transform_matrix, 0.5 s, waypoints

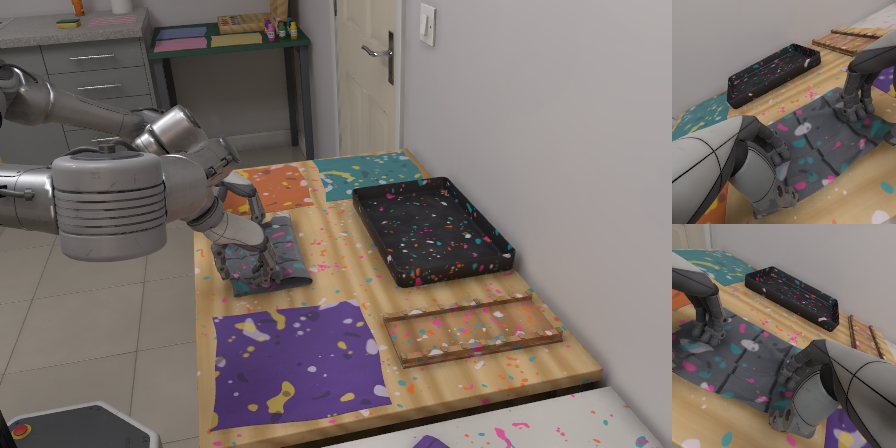R 527 -96 830, -14 18 -97, 99 0 -14, 39, tips 14 23 134, 25 78 135, 6 78 135, -12 79 131. L 526 53 831, -14 -18 -97, -99 0 14, 39, tips 14 -23 134, 25 -78 135, 7 -78 135, -11 -79 131. Base. Camera 524 -1008 1427, 17 85 -49, 97 -22 -4
right matrix: 0.027 0.990 -0.139 0.527 0.984 -0.002 0.177 -0.096 0.175 -0.142 -0.974 0.830; gripper: 0.039; thumb: 0.014 0.023 0.134; index: 0.025 0.078 0.135; middle: 0.006 0.078 0.135; ring: -0.012 0.079 0.131
left matrix: 0.021 -0.990 -0.141 0.526 -0.984 0.004 -0.176 0.053 0.174 0.142 -0.974 0.831; gripper: 0.039; thumb: 0.014 -0.023 0.134; index: 0.025 -0.078 0.135; middle: 0.007 -0.078 0.135; ring: -0.011 -0.079 0.131
base: 0.000 0.000 0.000

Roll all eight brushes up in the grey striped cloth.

right matrix: 0.015 0.993 -0.119 0.522 0.990 0.002 0.141 -0.097 0.140 -0.120 -0.983 0.830; gripper: 0.038; thumb: 0.014 0.024 0.134; middle: 0.006 0.077 0.135; ring: -0.011 0.079 0.131
left matrix: 0.017 -0.993 -0.115 0.518 -0.989 0.000 -0.146 0.061 0.145 0.116 -0.983 0.831; gripper: 0.035; thumb: 0.014 -0.027 0.133; middle: 0.007 -0.077 0.135; ring: -0.011 -0.077 0.131
base: -0.001 0.000 0.000
